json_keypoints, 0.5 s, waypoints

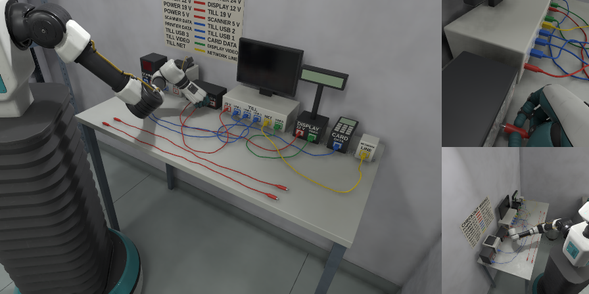R 360 -624 21, 41 -20 -89, -64 -76 -12, 0, tips 17 38 106, 18 59 108, 7 45 63, -10 43 56, -22 42 51. Base. Camera -897 -516 695, 80 -13 -59, -14 -99 3
{"arm": {"points": [310.5, -600.5, 127.4, 366.2, -616.9, 21.9, 353.4, -632.1, 19.4], "thumb": [17.4, 37.6, 105.7], "index": [18.2, 59.3, 107.6], "middle": [6.6, 45.1, 62.5], "ring": [-10.1, 43.2, 55.9], "little": [-22.0, 41.9, 51.0]}, "base": [0.0, 0.0, 0.000]}

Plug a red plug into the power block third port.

{"arm": {"points": [312.2, -602.6, 127.4, 367.9, -619.1, 21.9, 355.2, -634.4, 19.4], "thumb": [19.1, 46.6, 101.1], "index": [20.2, 50.8, 103.0], "middle": [6.6, 45.1, 62.4], "ring": [-10.0, 42.8, 55.8], "little": [-21.6, 41.8, 51.2]}, "base": [-0.2, -0.1, 0.000]}
